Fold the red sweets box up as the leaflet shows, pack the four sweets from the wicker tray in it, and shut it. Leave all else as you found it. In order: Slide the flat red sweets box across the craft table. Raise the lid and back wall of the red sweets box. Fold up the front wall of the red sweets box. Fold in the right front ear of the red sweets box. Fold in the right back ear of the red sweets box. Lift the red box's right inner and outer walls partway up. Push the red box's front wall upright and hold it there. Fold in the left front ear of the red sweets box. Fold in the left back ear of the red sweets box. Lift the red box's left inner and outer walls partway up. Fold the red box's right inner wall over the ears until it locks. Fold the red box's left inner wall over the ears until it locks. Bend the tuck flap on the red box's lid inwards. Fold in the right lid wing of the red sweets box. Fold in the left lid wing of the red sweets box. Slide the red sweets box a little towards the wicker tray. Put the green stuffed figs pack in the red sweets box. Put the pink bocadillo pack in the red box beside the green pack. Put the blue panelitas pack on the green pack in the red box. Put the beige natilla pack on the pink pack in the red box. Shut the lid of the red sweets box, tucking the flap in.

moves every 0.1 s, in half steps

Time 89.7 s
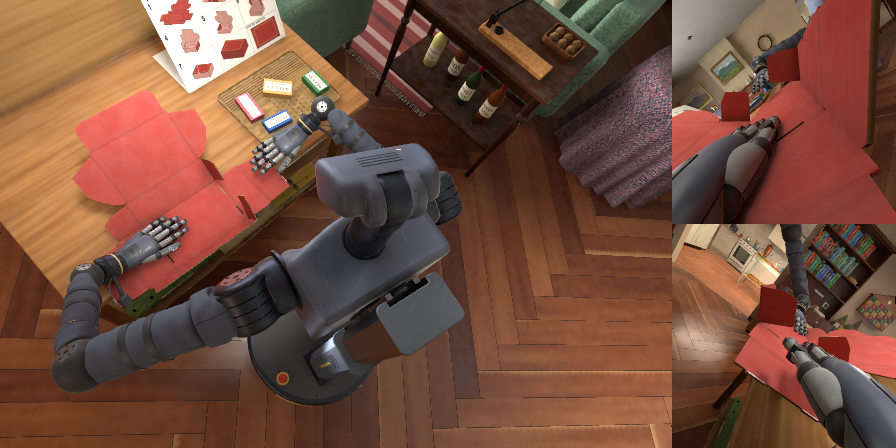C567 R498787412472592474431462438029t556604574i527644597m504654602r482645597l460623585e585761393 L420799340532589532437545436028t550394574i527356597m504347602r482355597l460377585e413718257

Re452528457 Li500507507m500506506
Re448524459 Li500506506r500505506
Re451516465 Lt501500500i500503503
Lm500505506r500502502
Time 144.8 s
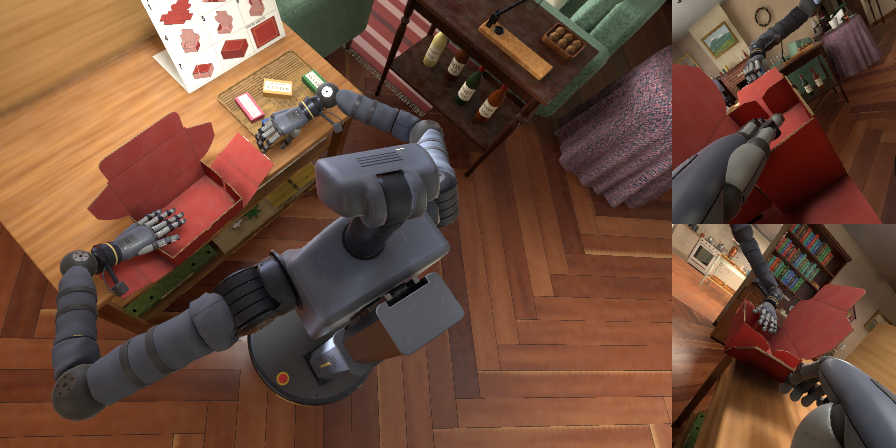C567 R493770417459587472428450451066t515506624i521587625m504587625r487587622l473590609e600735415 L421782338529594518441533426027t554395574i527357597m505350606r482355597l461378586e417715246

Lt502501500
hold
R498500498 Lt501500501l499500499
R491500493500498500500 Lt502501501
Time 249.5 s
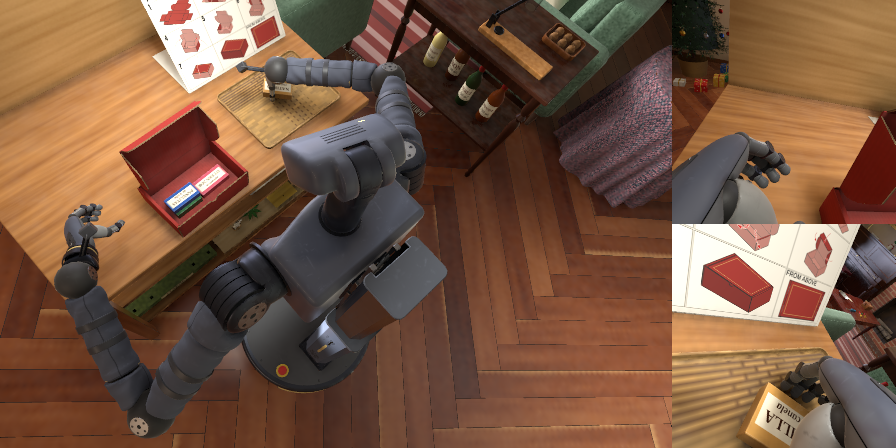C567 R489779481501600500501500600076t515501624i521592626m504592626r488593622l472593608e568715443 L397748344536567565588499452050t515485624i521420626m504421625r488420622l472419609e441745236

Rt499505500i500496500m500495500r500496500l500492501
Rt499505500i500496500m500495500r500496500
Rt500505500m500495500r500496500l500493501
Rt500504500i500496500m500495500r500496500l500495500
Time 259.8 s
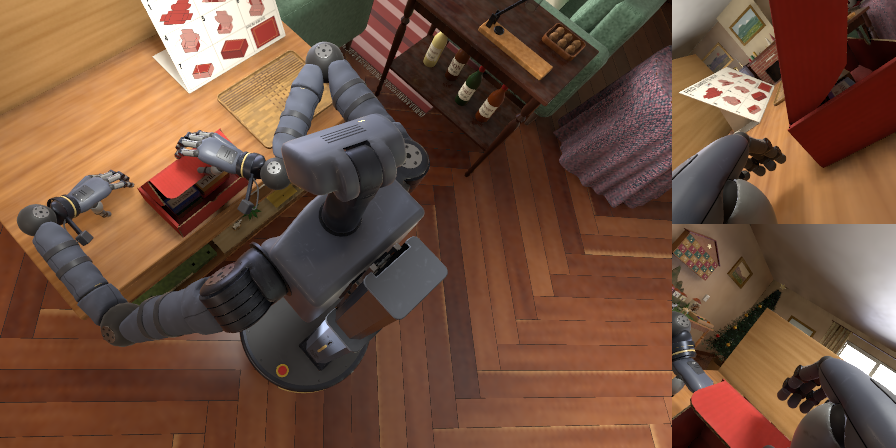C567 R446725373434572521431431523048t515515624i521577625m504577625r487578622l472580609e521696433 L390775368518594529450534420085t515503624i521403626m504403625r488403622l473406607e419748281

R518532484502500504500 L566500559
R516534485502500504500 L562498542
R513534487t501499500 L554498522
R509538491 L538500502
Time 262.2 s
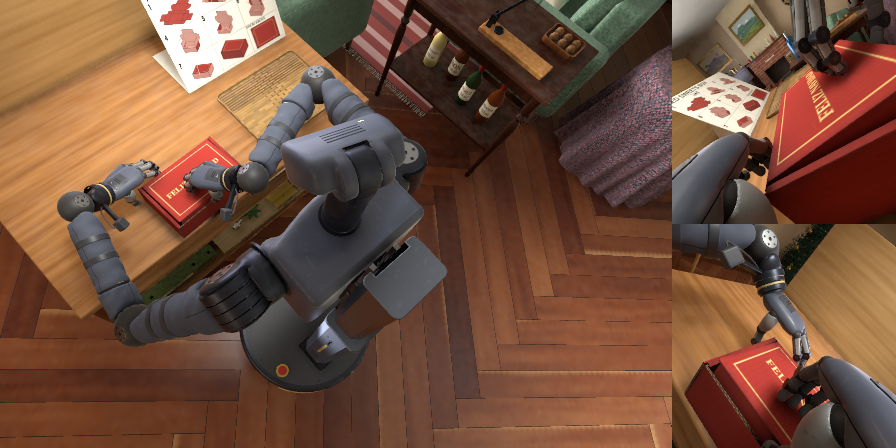C567 R449759369485599505406484531042t515520624i521577625m504576625r488572622l472575609e519711429 L408775378519594529451534420085t515503624i522403625m504403625r488403622l473406607e424753281

R505508492489500469500t500500501i500499500m500501500r500505500l500505500e485484492
R505512492489500471500t500496501i500501500r500506500
R505512492491500473500
R505508494494498483500t500497500i501501500 Li500499500
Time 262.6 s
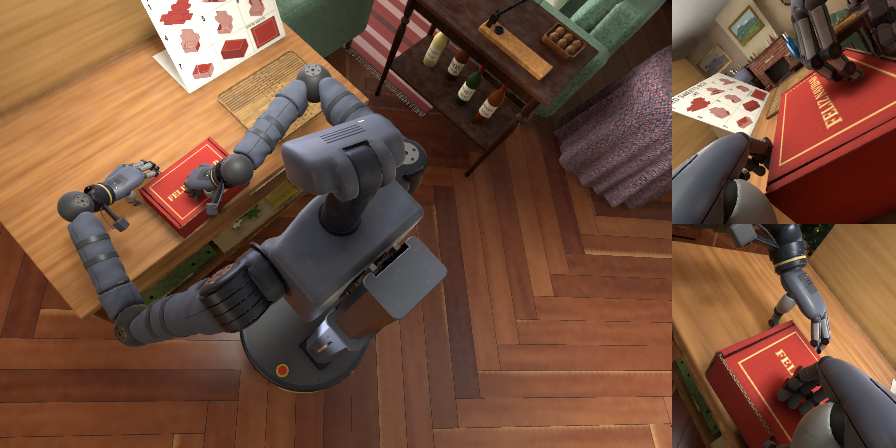C567 R451762367507600497405507532044t515518625i520577625m504577625r487577622l472579609e516709428 L408775378519594529450534420084t515503624i522404625m504403625r488403622l473406607e424753281

hold
R502504498500500498500
hold
hold
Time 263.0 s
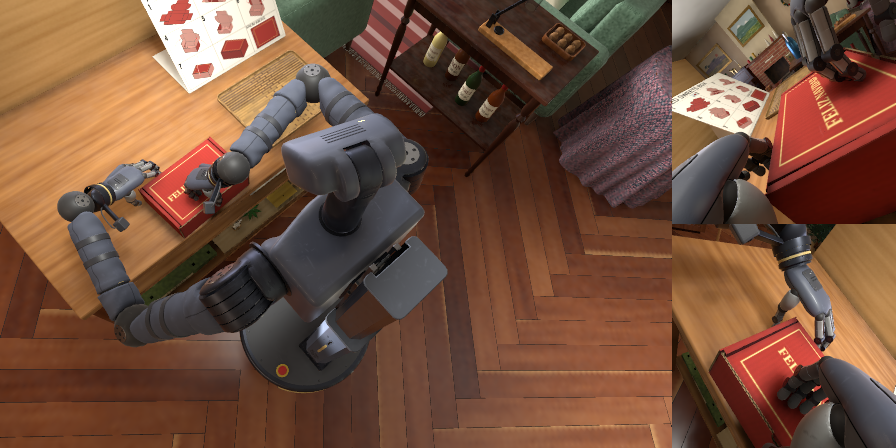C567 R451761366510599497406510532046t515517624i521578625m504577625r487578622l472580609e516708428 L408775378519594529450534420085t515503624i522403625m504403625r488403622l473406607e424753281

R500500500500500500500 Li499500500
Ri500499500
hold
Ri500499500
hold
Ri500499500
R502504500i500499500
R504506500 L498500502i501500500
hold
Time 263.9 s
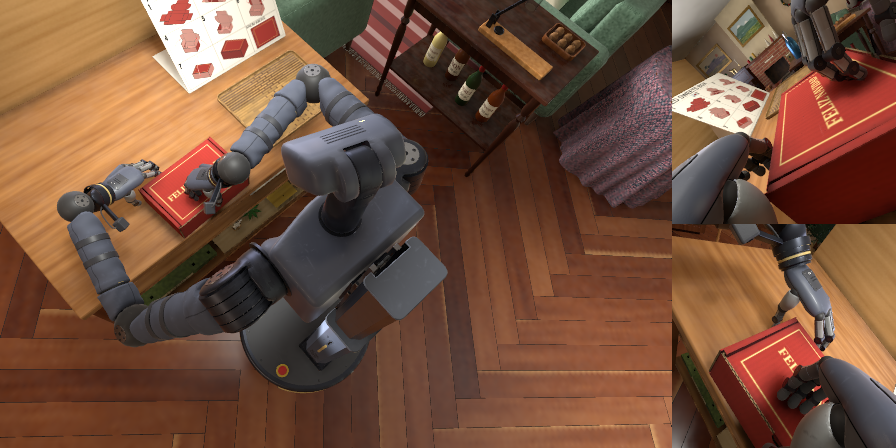C567 R451761366509600497406510532046t515517624i521578625m504577625r487578622l472580609e516709428 L408775378519594529450534420085t515503624i521403625m504403625r488403622l473406607e424753281

R502506500
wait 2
R502490500t500494500i499505500m500506500r500506500l500506500 L490500503t500503500i499498500m500497500r500497500l499495498
R504472500t500486500i499515500m500515500r500514500l500513499 L479494506
R505436507t500481500i499520500m500519500r500517500l500516497 L470472497
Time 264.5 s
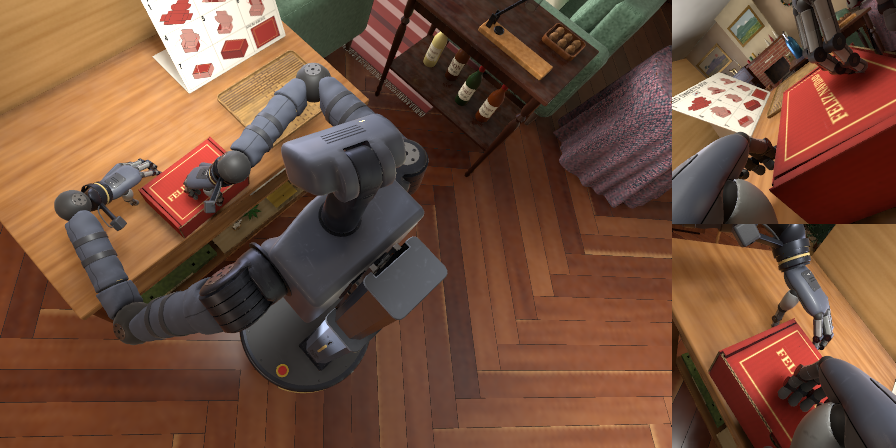C567 R451759366509600497406510532057t515511625i521583625m504583625r487584622l472587609e516707428 L406775379519594529450534420089t515505624i521401625m504401625r488401622l472403606e423752283

R512412517i500514500r500514500 L468444483l500498499
R532422539502502502500l500505498e539450534 L465422470500498502500
R552448564502504504500 L470412459498494502500
R562468579501504506500l500502499 L480414444492482503500
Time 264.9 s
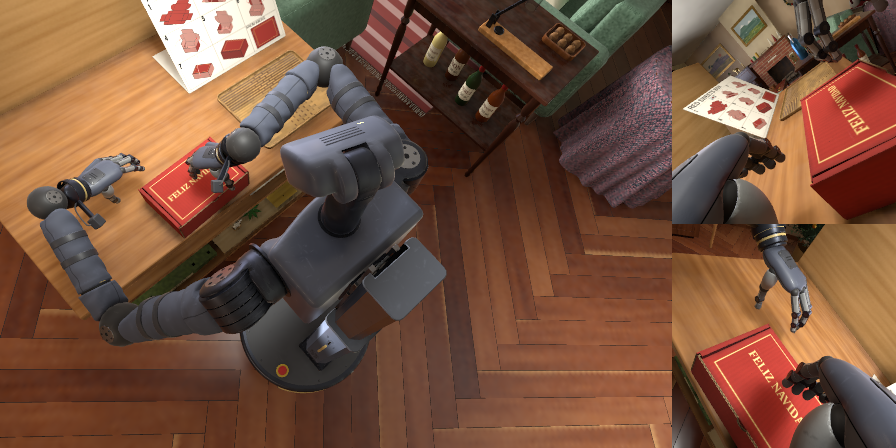C567 R456745372508600497406508533085t515497624i521597625m504597625r487597622l472596606e524699435 L399763374518594529451534420090t515506624i521401625m504401625r488400622l472401605e418747280

R566478583503504506500 L493420431488470503500
R568482583503504506500 L506430420483460504500
R566482581502504504500e623490535 L513436413481454504500
R566482583502504504500 L515440411481452504500
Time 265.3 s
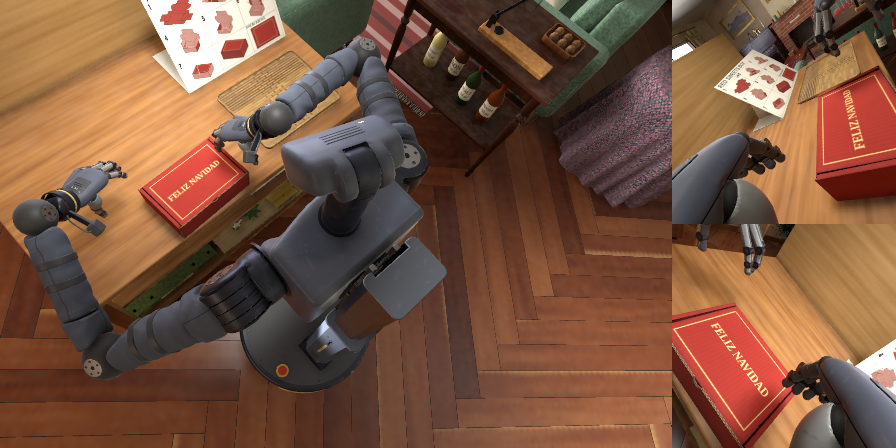C567 R472739393502600499407503536086t515496624i521597625m504597625r487598622l472596606e549697444 L398744356507598521475522406090t515506624i521401625m504401625r488400622l472401605e417738260

R562484579504504504500 L516446419483454504500
R539492548 L511468453488472503500
R512498517 L504488484
R498502504500500500500
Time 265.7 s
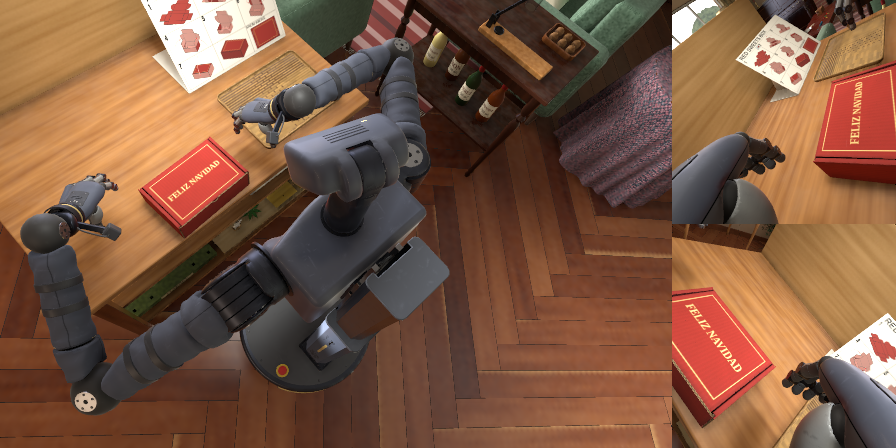C567 R481737403500600500407500538086t515496624i521597625m504597625r487598622l473596606e566696445 L400736345500599514496514401090t515506624i521401625m504401625r488400622l472401605e418729248

L496504502500500498500
L500500500
hold
hold
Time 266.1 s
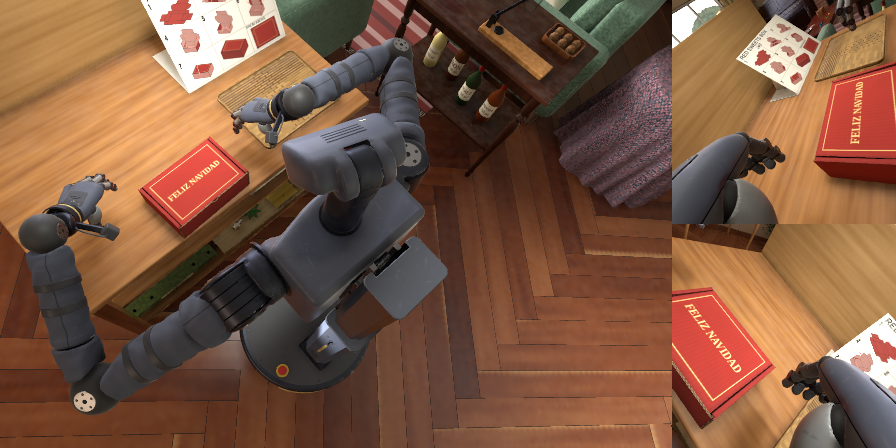C567 R481737403500600500407500538086t515496624i521597625m504597625r487598622l473596606e567697445 L400737345501599514496514401090t515506624i521401625m504401625r488400622l472401605e418729248

hold
hold
L498500500
hold
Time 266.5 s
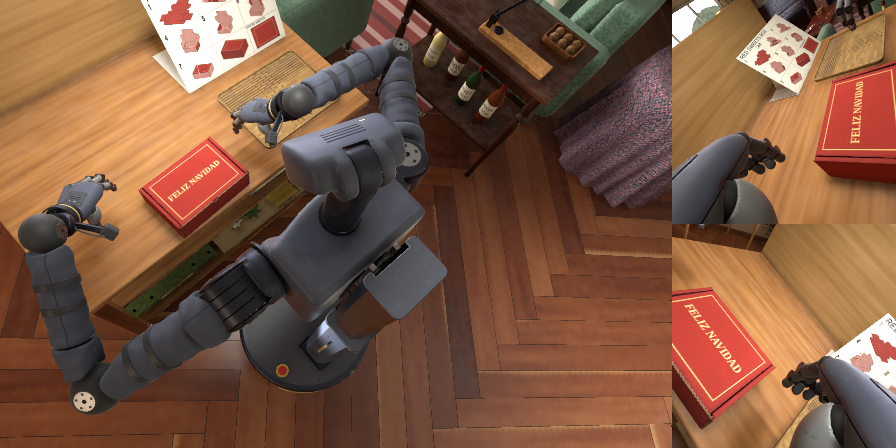C567 R480737403500600500407500538086t515496624i521597625m504597625r487598622l473596606e566697445 L400737345501599514496514401090t515506624i521401625m504401625r488400622l472401605e418729248

hold
hold
hold
hold
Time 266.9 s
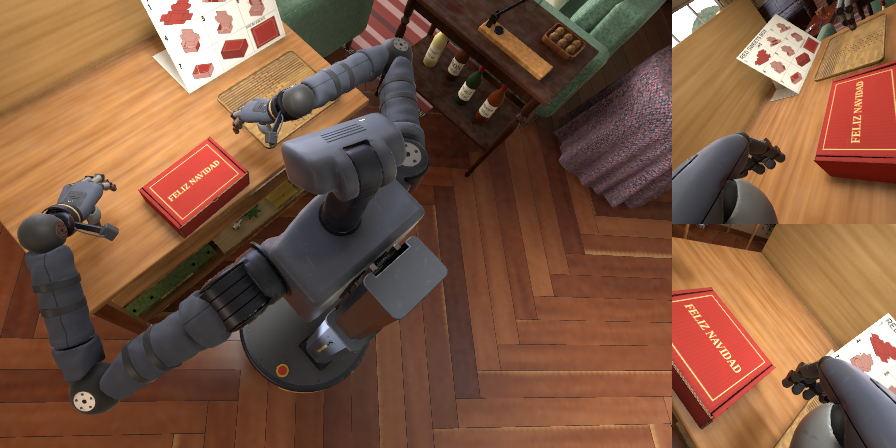C567 R480737403500600500407500538086t515496624i521597625m504597625r487598622l473596606e566697445 L400737345501599514496514401090t515506624i521401625m504401625r488400622l472401605e418729248

hold
hold
hold
hold
